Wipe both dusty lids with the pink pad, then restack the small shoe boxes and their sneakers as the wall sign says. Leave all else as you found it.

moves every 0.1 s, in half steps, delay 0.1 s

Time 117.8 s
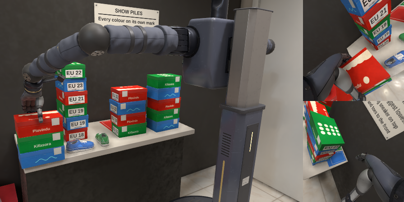C514 R569537635505599511408500539096t515475616i521618616m504620617r488619613l473612596e669502616 L383582495502600496552495415096t517524616i521384618m504386621r488386617l472386596e455501440

L502496500t499500500r500496498
L502476500
L506454499498502502500
L522430495497508507500e533500464
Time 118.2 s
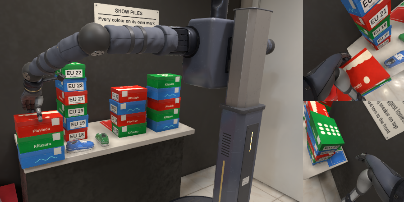C514 R569537635505599511408500539096t515475616i521618616m504620617r488619613l473612596e669502616 L383578495502600496552495415096t515525616i521381616m504381617r488380614l472384593e457501438

L537412490496512511500e547502451
L550408487496516517500e556500445
L558412485494520522500e562498446
L561416487494522522500
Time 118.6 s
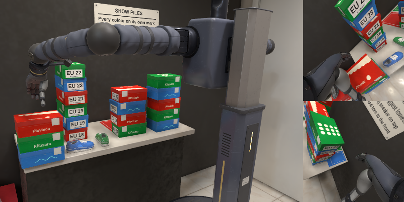C514 R569537635505599511408500539096t515475616i521618616m504620617r488619613l473612596e669502616 L393557492488599492542498409096t515525616i521381616m504381617r488380614l472384593e470501426

L561416489494524520500
L560414493494526520500
L555412498496528519500
L546410504496530517500e524506487
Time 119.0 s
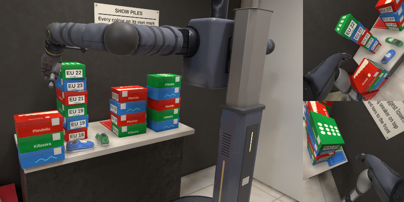C514 R569537635505599511408500539096t515475616i521618616m504620617r488619613l473612596e669502616 L404540490472596492526499403096t515525616i521381616m504381617r488380614l472384593e482500418

L535408513493532514500e498506500
L522408524490534510500e470498515
L508408537490534508500e441490531
Re500502500 L490412549487532505500e419486552
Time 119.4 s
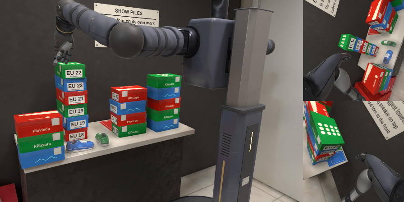C514 R569537635505599511408500539096t515475616i521618616m504620617r488619613l473612596e669502616 L411517495459591495499494400096t515525616i521381616m504381617r488380614l472384593e477500421

L478418560484530501500
L470430570484530501500
L465446577484532503500
L465464583489534504500
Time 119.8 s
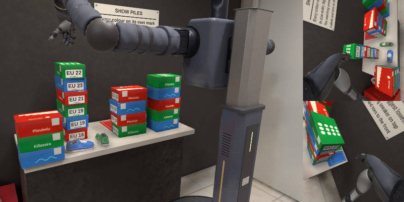C514 R569537635505599511408500539096t515475616i521618616m504620617r488619613l473612596e669502616 L405502508456590494478483404096t515525616i521381616m504381617r488380614l472384593e455497440

L468480589493534504500
L472500590495534505500
L477516591499534506500
L482532588506534507500
